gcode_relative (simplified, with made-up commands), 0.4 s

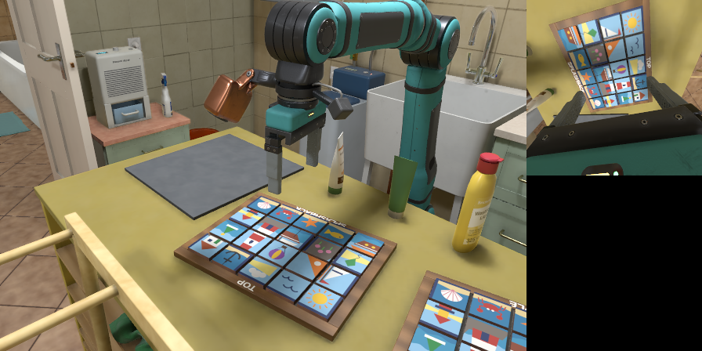R 724 84 189, 0 0 -100, 98 20 0, 109. Camera 1180 494 507, -60 -64 -47, -73 68 1

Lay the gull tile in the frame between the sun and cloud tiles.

G91 G1 X-0.6 Y1.0 Z0.5
